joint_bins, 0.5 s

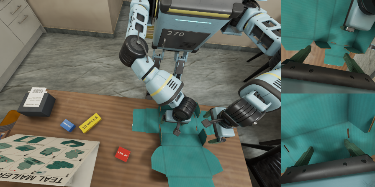R joints 116 6 -113 67 -81 69 -123, 566 -27 815, 0 0 -100, 4 -100 0, 100. L joints 123 18 -106 69 101 -80 -38, 606 116 918, 0 0 -100, -100 -5 0, 107. Torso joints 411. Base. Camera 782 -209 1497, -48 -1 -87, -10 99 4

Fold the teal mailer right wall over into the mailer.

128 128 128 128 128 128 128 233 119 123 128 116 126 130 123 249 128 128 128 128
